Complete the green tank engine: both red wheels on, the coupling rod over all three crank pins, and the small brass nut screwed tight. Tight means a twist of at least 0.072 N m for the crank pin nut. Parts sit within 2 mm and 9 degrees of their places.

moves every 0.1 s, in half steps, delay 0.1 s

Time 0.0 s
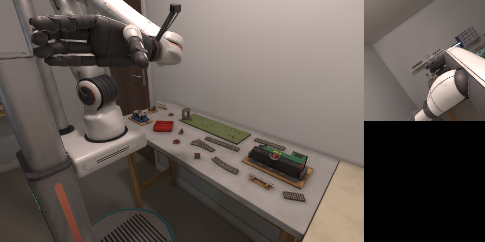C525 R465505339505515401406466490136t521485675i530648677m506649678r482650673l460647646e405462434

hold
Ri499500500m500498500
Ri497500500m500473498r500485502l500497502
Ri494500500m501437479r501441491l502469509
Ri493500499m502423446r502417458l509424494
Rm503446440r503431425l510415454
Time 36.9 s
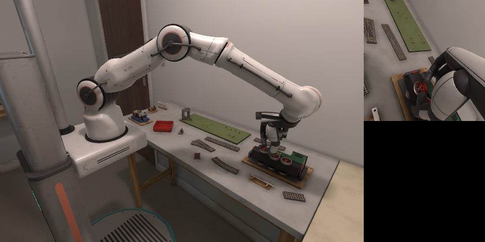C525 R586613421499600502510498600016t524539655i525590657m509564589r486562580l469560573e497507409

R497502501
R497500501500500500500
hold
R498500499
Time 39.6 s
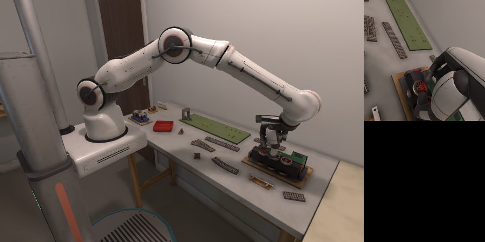C525 R587615421498600502510498600017t522539655i525590657m509564589r486562580l469560573e498509409

R496470495500508500500i499505500m500499507r500500504l500500504
R490470481501520498500t501500500m500497510r500497508l501497507
R483478468501528498500m500498511r500494507l502495506
R478486459501532498500m500500508r500497507l501497505
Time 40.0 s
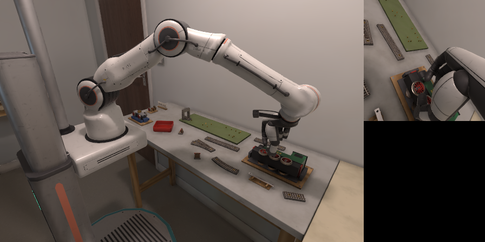C525 R584610416499600502526498597019t523537655i524595657m509561601r486557588l470556580e493501408

R478494457500534500500m500501505r500498504l501498504
R477498458498536499500m500500503r500501504l501500503
R478502459498534499500r500500503l501500502
R478506459499534497500m500500501l500501502
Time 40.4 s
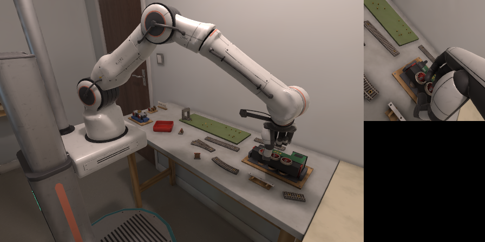C525 R581610408500600502548498588020t523538655i524596657m509561605r486557593l470555583e486493405

R478512459499534497500
R481516463498534499500
R484520467498532499500
R486524475498528499500
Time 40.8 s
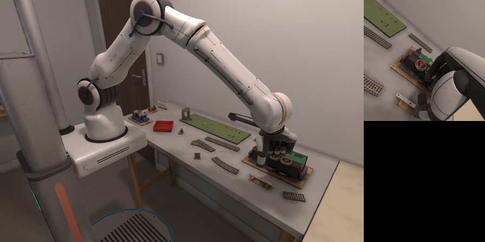C525 R577614399501600502571498571020t523538655i524596657m509562605r486557594l470556585e481488403

R487526482498524499500
R492524489498518499500
R496520495498510499500
R497512501
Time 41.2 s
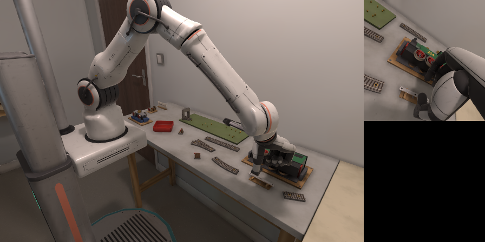C525 R575619397501600502579498562020t523538655i524596657m509562605r486557594l470556585e480488402

hold
R499498502
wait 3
R498498504
hold
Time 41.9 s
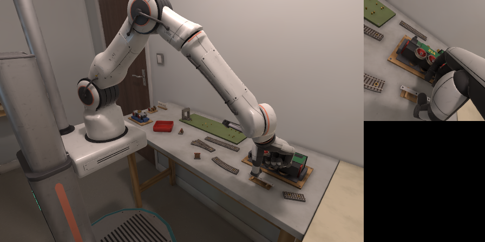C525 R575620397501600501579498562020t523538655i524596657m509562605r486557594l470556585e480488403

R498498504
hold
hold
hold
R496520498500502500500t501505500i501494500
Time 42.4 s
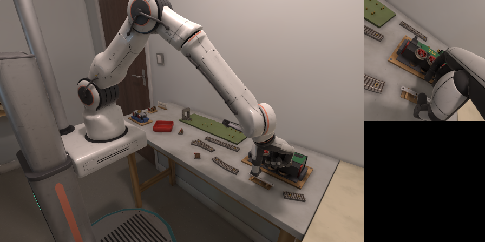C525 R575620397501600501579498562020t523538655i524596657m509562605r486557594l470556585e480488403

R497542496
R496548498i501494500
R498536499t500502500i500495500
R497520501
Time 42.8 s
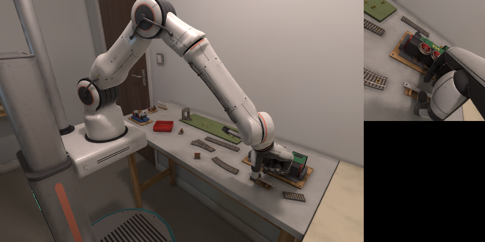C525 R575628397501600501579499561012t524542655i525589657m509562605r486557594l470556585e484493401

Rt500502500
R497498501t500503500
Rt500500499
Rt501502499i501496498m500500499r500500499l501500499
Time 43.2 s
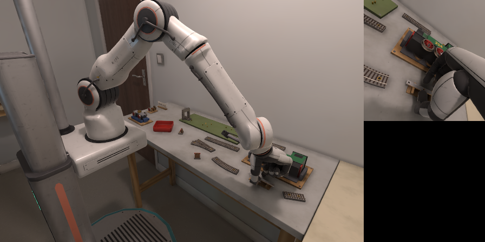C525 R575630397501600501579499561008t524545654i525587657m509562605r486557594l470556585e484493401

Rt500501500i500499499m500500501r500501500l501500500
Rt500505501i501495500m500500501
Rr500500501
Rt500504500i500495500
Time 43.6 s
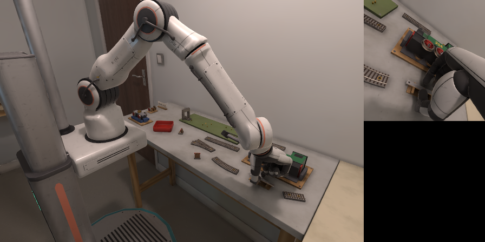C525 R575630397501600501579499561001t524549655i526582657m509561605r486557594l470556585e484493401

Rt500504500i500495500
Rt500504500i500495500
Rt500504500i501495500
Rt500504500i501495500
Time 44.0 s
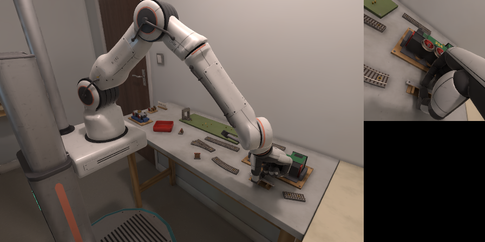C525 R575630397501600501579499561000t524552655i526578657m509561605r486557594l470556585e484493401

Rt500502498i500497498m500500499r500500499
Rt501506496i501493495m500500496r500500496l500500497
Rt501511494i502489493m500499495l501500496
Rm500500495r500500496
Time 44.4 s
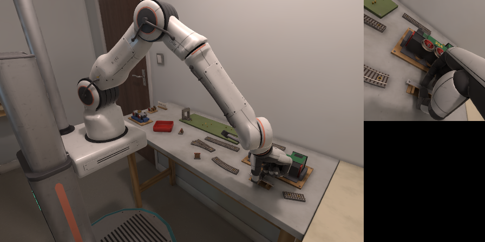C525 R575630397501600501579499561000t524552655i526577657m509561601r486557590l470556581e484493401

Rt501513494i502489494m500500495r500500496l501501496
Rm500500495r500500496
Rm500500496r499500496l500501497
Rm500500496r499501496l500501497
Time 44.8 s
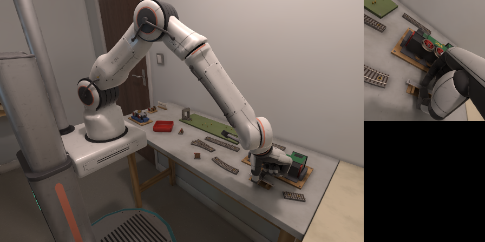C525 R575630397501600501579499561000t524552655i526577657m510561596r486557586l470557578e484493401

R499488502m500500496r500501496l500501497
R499466502m500500496r500501496l500501497
R503442506
R512422515t502512494m500502498r499502498l500501498
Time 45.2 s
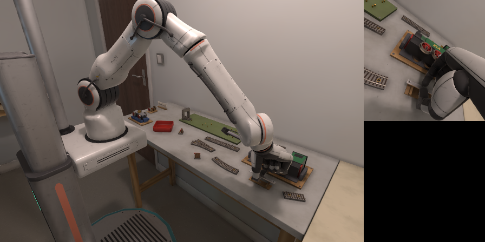C525 R576621398501600501579498561000t524552655i526577657m510562591r486558581l469558574e482489402

R525422529
R542432545
R550452551m500501499r500502499l500501499
R548470550
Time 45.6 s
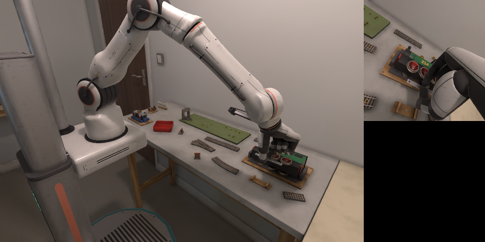C525 R585608407501600501579499561000t524552655i526577657m510564589r486560580l469560573e480486408

R539488543
R528502533
R516508517
hold
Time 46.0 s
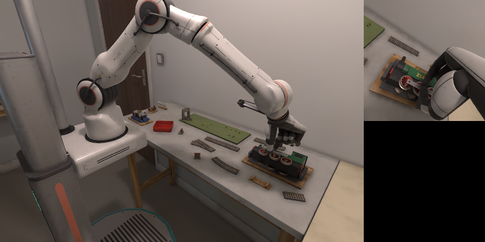C525 R591609413500600501579499561000t524552655i526577657m510564589r486561580l469560572e484489411

hold
hold
R497498501501500498500
hold
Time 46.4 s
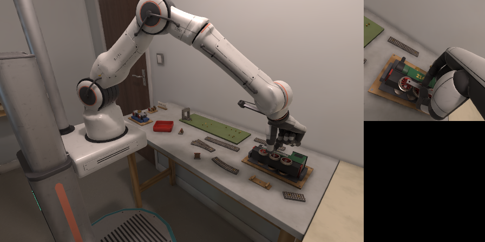C525 R591609413501600501579498561000t524552655i526577657m510564589r486561580l469560572e484488411

R498500499500498500500
R497504496499498502500
R497506496
R499506497
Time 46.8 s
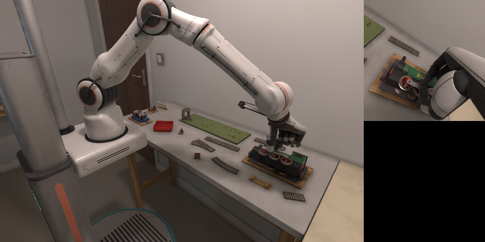C525 R591610412500600501578499562000t524552655i526577657m510564589r486561580l469560572e484489410

R498504499
R497502501
R497502501
R497502501
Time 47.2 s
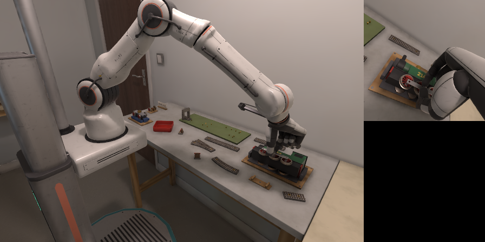C525 R591611412500600501578499562000t524552655i526577657m510564589r486561580l469560572e485490410

R497504501
R497504501
R497504501
R498502499
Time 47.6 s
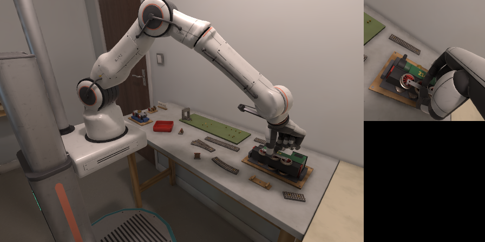C525 R591613412500600501578499562000t524552655i526577657m510564589r486561580l469560572e485490410

R498502499
R497502501
R497504501
R499504502
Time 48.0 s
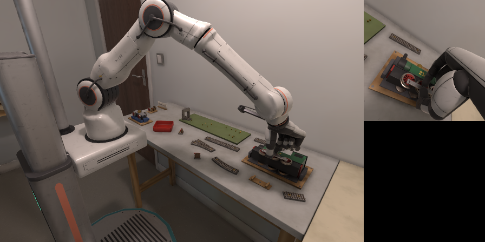C525 R591614412500600501578499562000t524552655i526577657m510564589r486561580l469560572e486491410

R499504502
R497502501
hold
hold
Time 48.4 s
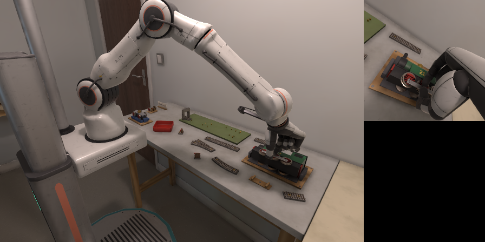C525 R591614412501600501578499562000t524552655i526577657m510564589r486561580l469560572e486491410

R497500501t501506497i501494497
R497498501t500500501i500499500
R497496501t500499500i500501500
R499494502t500498500i500502500
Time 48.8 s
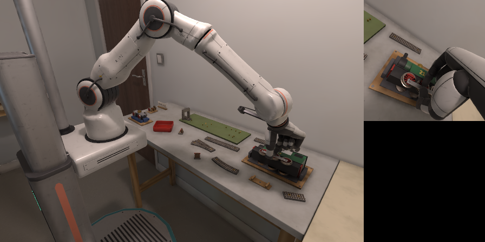C525 R591614412500600501578499562000t524552656i526577658m510564589r486561580l469560572e486491410

R504482505500504500500t500497500i500503500
R512468507500510500500t500493500i499509500m500498507r500498505l500500503
R531472514501520498500t500496499i499507499m500497510l501497507
R551486522501530498500t500498499m499498511r500496507l502495506
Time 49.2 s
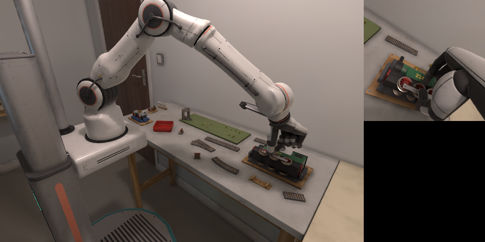C525 R595609413501600501583499555006t524546655i525585657m510562595r486559584l469559576e485490412

R562498528500536500500m499500508r500499508l501497506
R565502527498536499500t500501500m499502505l500500504
R565504527499536497500m500500503r500501505l500501504
R564504529499536497500m500500503r500500503
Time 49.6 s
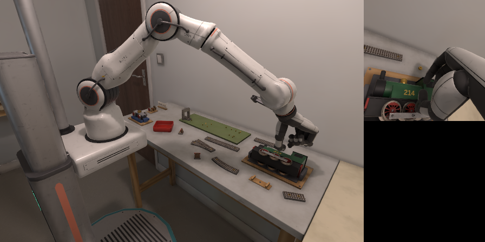C525 R611611420500600502596500528006t524547655i525587657m509561604r486558592l469556583e490494417

R559506526497534496500
R557508525497532496500l501499501
R551508522497530496500
R551510522497530496500
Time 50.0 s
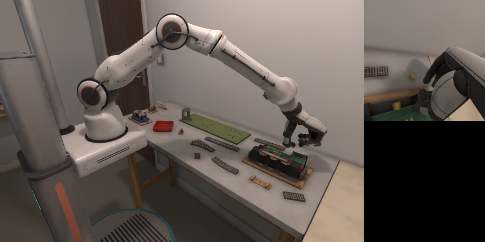C525 R623613425500600501600500504006t524547655i525587657m509561605r486557594l470555584e496502423

R549512523499528497500
R545516521499528497500
R541520517497526496500
R529522513497518496500
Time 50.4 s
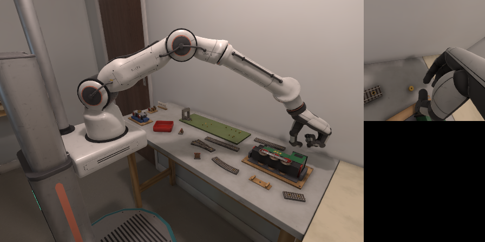C525 R633617429500600501599500484006t524547655i525587657m509561605r486557594l470555584e502512428

R517520507497512496500
R505510503
R500500500
hold
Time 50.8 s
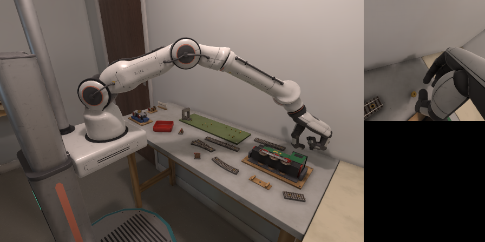C525 R635619430501600500598499481006t524547655i525587657m509561605r486557594l470555584e504516429

hold
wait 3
R496498500
hold
hold
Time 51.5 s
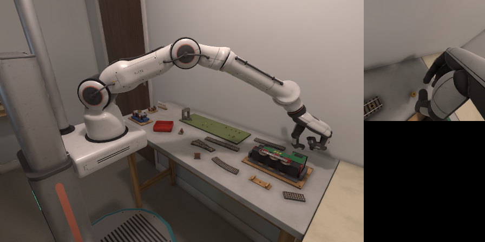C525 R634620430502600500598498481006t524547655i525587657m509561605r486557594l470555584e504516429

R496498498
R494512499
R494528499
R494540499
R496542498
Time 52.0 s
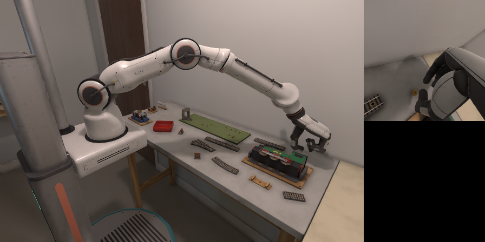C525 R634626429501600499598499481006t524547655i525587657m509561605r486557594l470555584e505518429

R496534498
R496524500
R497510501
R497502501
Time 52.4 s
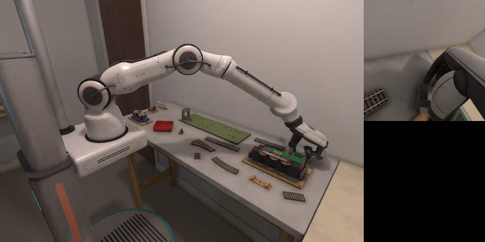C525 R634632429502600500598498481006t524547655i525587657m509561605r486557594l470555584e506522429

hold
hold
Rt500503500i500497500
Rt500505500i500495500
Ri501495500
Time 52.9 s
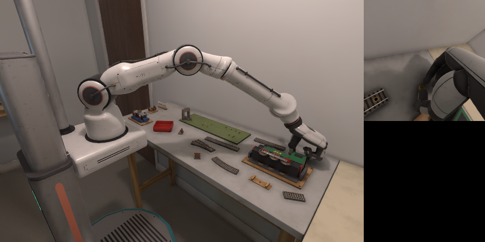C525 R634632429502600500598498481001t524551655i525584657m509561605r486557594l470555584e506522429

Rt500503500i501494500
Rt500503500i501494500
Rt500498499i500499499
Rt501502497i501497497m500500499r500500499l500500499
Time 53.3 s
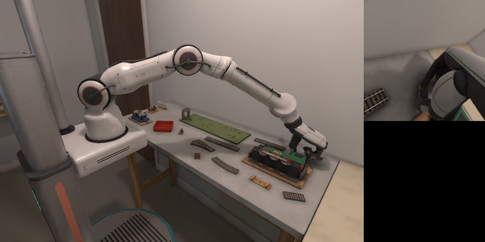C525 R634632429502600500598498481000t524551655i526580658m509561605r486557594l470555584e506522429

Rt501506496i501494496m500500495r500500496l500500496
Rt501508497i501492496l501501496
Rm500500495r500500496l501501496
Rt501509496m500500495r500500496l501501496
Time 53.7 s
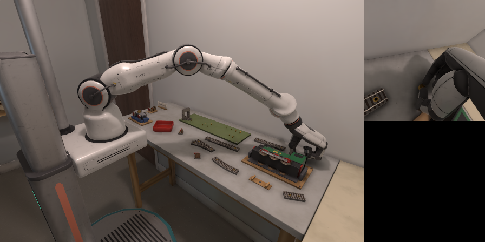C525 R634632429502600500598498481000t525551654i526580656m509562599r486557589l470556580e506522429

Ri502492496r500500496
Rm500500496r500501496l500501497
Rm500500496r500501496l500501497
R498496499
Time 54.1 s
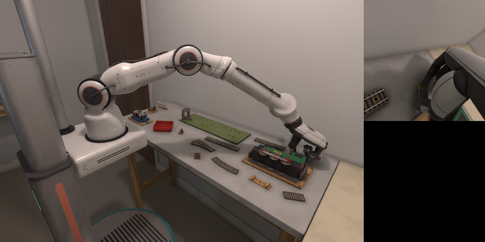C525 R634632429502600500598498481000t525551654i527580656m509562594r486558584l470558575e506522429

R498494499m500500496r499501496l500501497
R497492501
R497492501m500501497r499502498l500501498
R497490501
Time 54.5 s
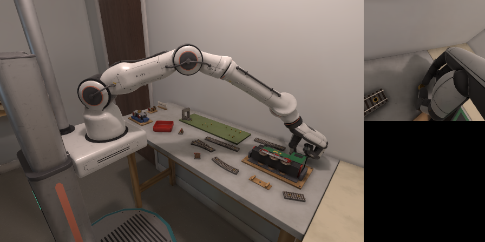C525 R634631429502600500598498481000t525551654i527580656m509562590r486559581l469559573e506521429

R496484498m500502499r500502499
R496474498500494500500
R495466497500486500500
R488454496500476500500
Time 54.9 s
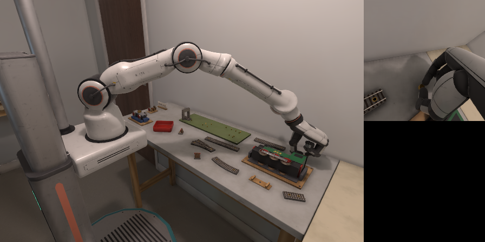C525 R633626429502600499599498486000t525551654i527580656m509564589r486560580l469559572e505518428

R480444494500470500500
R473440488502466501500
R464446483502466501500
R454454480502466501500
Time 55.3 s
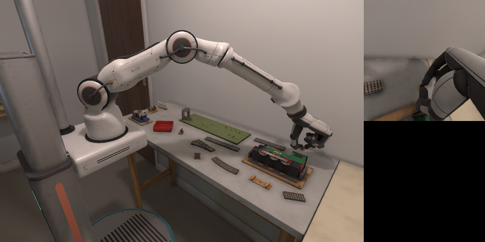C525 R627614426502600499599498513000t525551654i527580656m509564589r486560580l469559572e500508424

R449462478502464501500
R443466475504462502500
R441472476504464502500
R437478474501464503500
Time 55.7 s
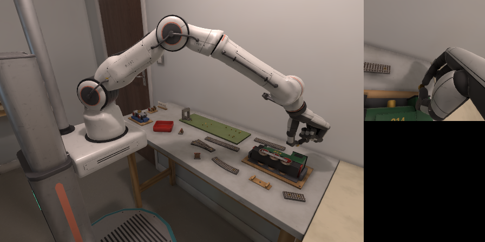C525 R617608422503600500593497536000t525551654i527580656m509564589r486560580l469559572e494499418

R433484472501462503500
R433490472503462504500
R433494472503462504500
R437498474501464503500
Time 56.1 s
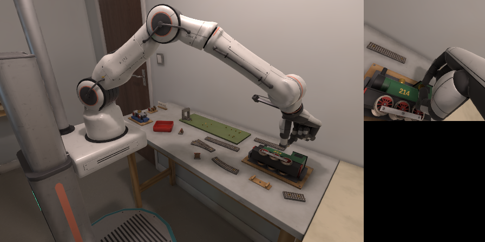C525 R601605415503600501577497564000t525551654i527580656m509564589r486560580l469559572e489494412

R442502477501468503500
R452506479501474503500
R463510485502484505500
R475508491502490505500
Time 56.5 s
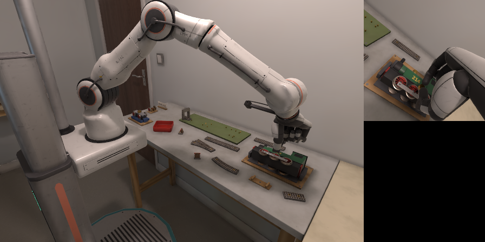C525 R593607411502600501565498576000t525551654i527580656m509564589r486560580l469559572e487493408

R487504495
hold
hold
hold
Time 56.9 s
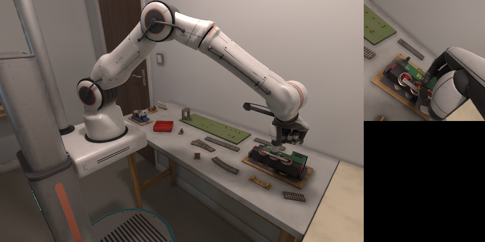C525 R592607411501600502564498576000t525551654i527580656m509564589r486560580l469559572e487493408

R499500502
R499504502
R499506502
R497504501
R498502499
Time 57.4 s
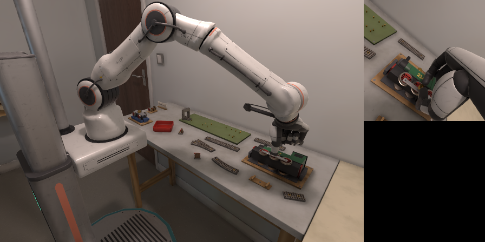C525 R592609411501600502564498576000t525551654i527580656m509564589r486560580l469559572e488494408

R498504499
R499504502
R497504501
R497504501
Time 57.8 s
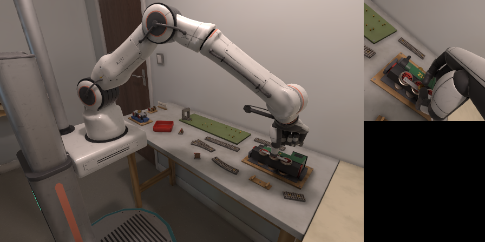C525 R592610411501600502564498576000t525551654i527580656m509564589r486560580l469559572e488495407

R497504501
R497502501
R497502501
R497502501
